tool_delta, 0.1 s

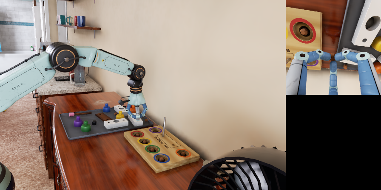R 0 455 1031, 9 99 5, -10 -4 99, 12, tips 0 -15 132, 11 6 132, -12 7 132. Base. Camera 1480, 2 30 95, 100 -6 0

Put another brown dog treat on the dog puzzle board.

R448471506499497508488t500504497i494497496m506496496 B500500500
